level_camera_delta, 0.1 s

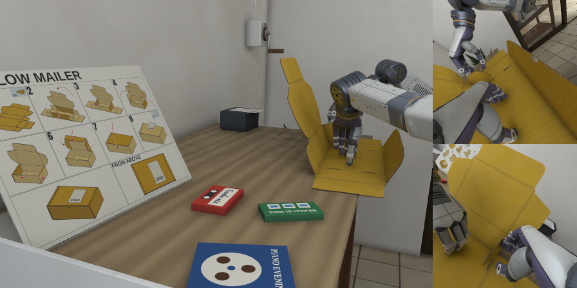R 398 228 1173, -21 96 -19, -96 -16 22, 31, tips 15 24 124, 21 70 126, 4 70 125, -12 70 122, -28 72 109. L 371 283 1012, 0 100 1, -36 1 -93, 68, tips 15 -5 124, 21 -88 126, 4 -88 125, -12 -90 121, -27 -90 109. Base. Camera 1079, 0 24 97, 100 0 0

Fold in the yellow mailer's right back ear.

R473517474515505518501t500500500i500500500m500500500l500500500 L499512497499500500499t500499500i500499500m500499500r500499500l500498499
